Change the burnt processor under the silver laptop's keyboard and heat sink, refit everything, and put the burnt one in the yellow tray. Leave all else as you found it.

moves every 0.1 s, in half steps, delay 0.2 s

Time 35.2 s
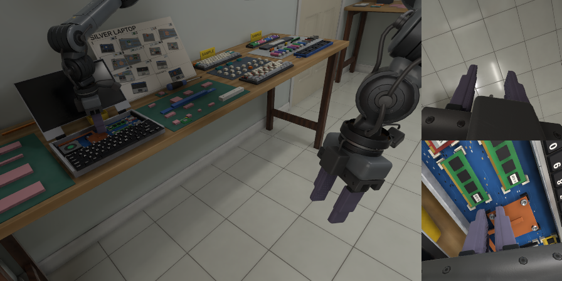C534 R400611439500600500546500411014e426512501 L546598331475597493473500596043e608519393

hold
R498500500500494500500
R498500500500454500500e498488498
R498500500500412500500
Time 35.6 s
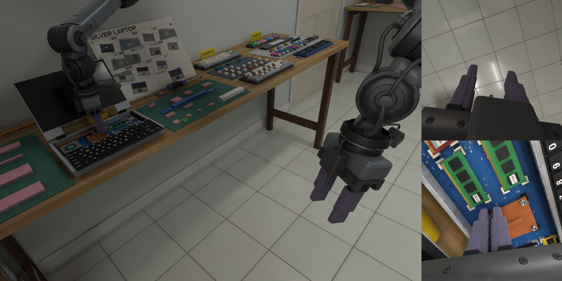C534 R400611439500600500546500411007e427512501 L546598331475597493473500596043e608519393

R498500500500396500500
R498500498500392500500e499478492
R500500498500390500500
R500500498500392502500
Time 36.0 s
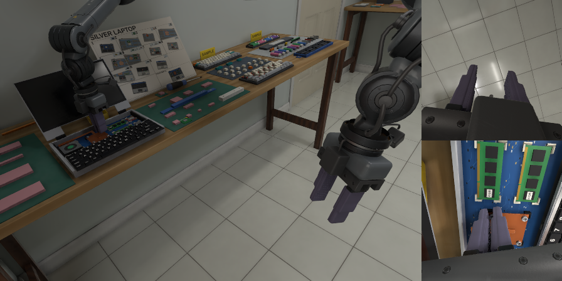C534 R400611439500600500591500458007e426510500 L546598332475597493473500596043e608519393

R500500498500392502500
R500500498500392500500
R500500498500392500500e501476490
R502500498500392500500
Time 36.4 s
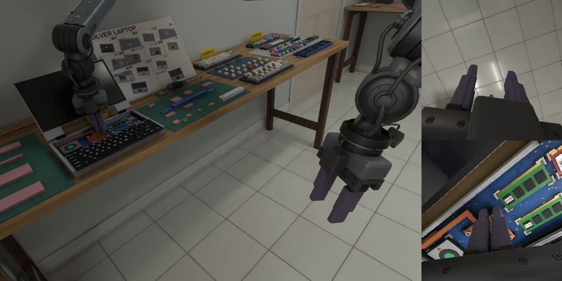C534 R400611439500600500592500539007e426505498 L546598332475597493473500596043e608520393

R502500498500392500500
R502500500500392500500e498496498
R502500500500392498500
R502500500500392498500e500498498
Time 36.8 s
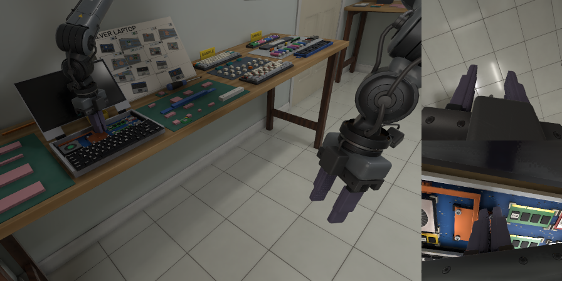C534 R400611439499600500533500594007e426500496 L546598331475597493473500596043e608519393

R502500500500392500500e499500504
R502500500500394500500e499502504
R502500500500394498500
R502500502500392498500e500500502
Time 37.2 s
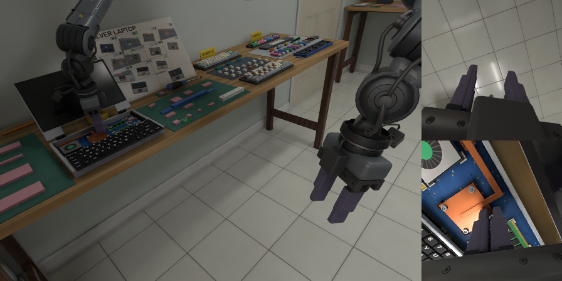C534 R400611439499600500452500588007e426500496 L546598331475597493473500596043e608519393

R502500502500392500500e497506506
R502500502500392500500e498506504
R502502502500392500500
R502502502500392500500e498496498
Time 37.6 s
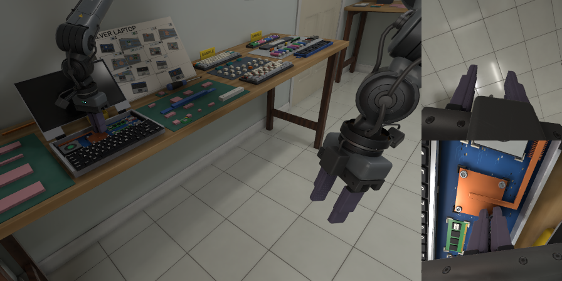C534 R400611439500600500403500524007e426500496 L546598331475597493473500596043e608519393

R500502502502392500500e502502498
R500502502502400500510e502508500
R500502502500438500506
R500502502500480500500
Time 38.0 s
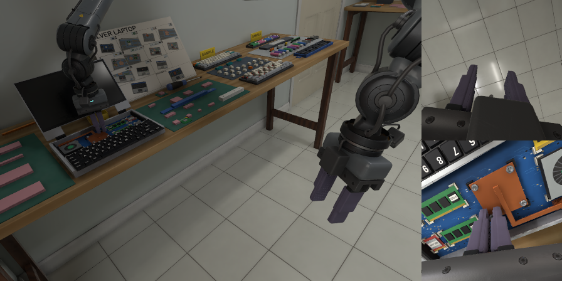C534 R400611439500600500417500444007e426500496 L546598331475597493473500596043e608519393

hold
hold
hold
R498498500500504500500
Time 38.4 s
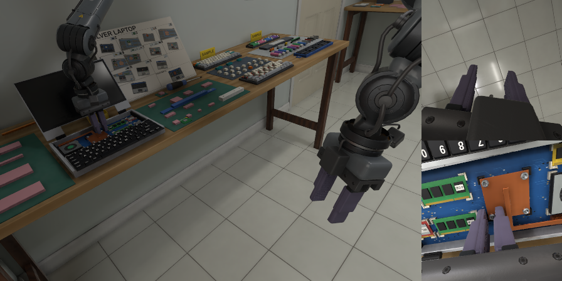C534 R400611439500600500428500430013e426500496 L546598331475597493473500596043e608519393

R500494500500516500500
R500492500500534500500
R500496500500564500500
R500500500500590500500
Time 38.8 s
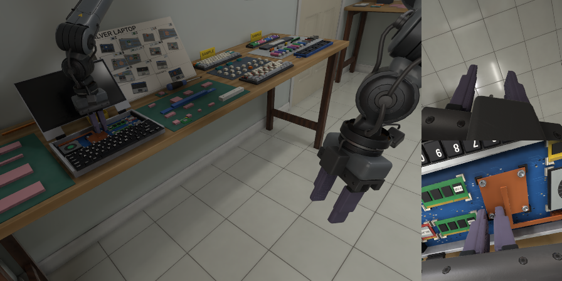C534 R400610439500600500422500437013e426500497 L546598331475597493473500596043e608519393

R500500500500600500500
R500500500500602500500
R500500500500602500500
R500500500500602500500
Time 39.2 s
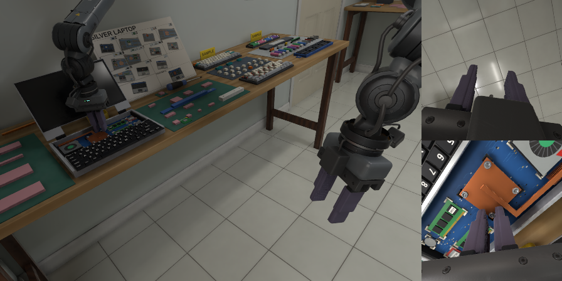C534 R400610439500600500400500500013e426504498 L546598331475597493473500596043e608519393

R500500500500602500500
R500500500500600500500
R500500500500600500500
R500500500500602500500
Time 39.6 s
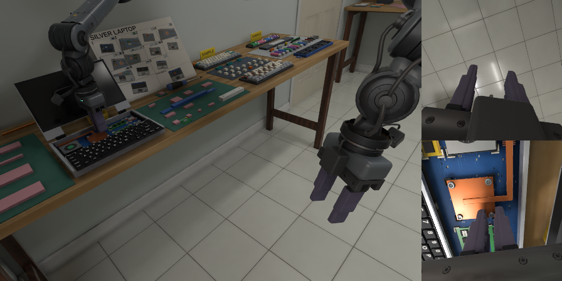C534 R400610439500600500430500571013e426508500 L546598331475597493473500596043e608519393

R500500500500602500500
R500502500500602500500
R500500500500602500500
R502500500500600500500
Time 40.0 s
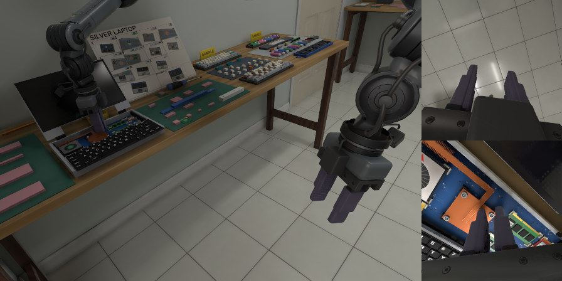C534 R400610439500600500501500600013e426512501 L546598331475597493473500596043e608519393

R502500500500600500500
R500500498500602500500
R500500500500602500500
R500500500500602500500e502506500
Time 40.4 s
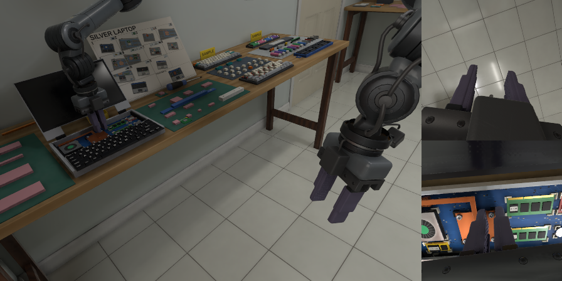C534 R400610439500600500571500571013e427516502 L546598331475597493473500596043e608519393

R500502500500600500500
R500500498500600500500
R500500500500602500500
R500500502500602500500
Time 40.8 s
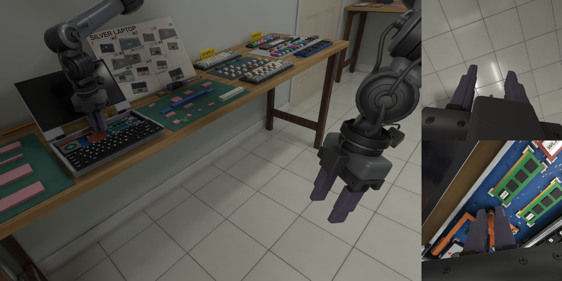C534 R400610439500600500600500500013e428518502 L546598331475597493473500596043e608519393

R500500500500602500500
R500502500500596500500
R500504498500574500500
R500506500500548500500
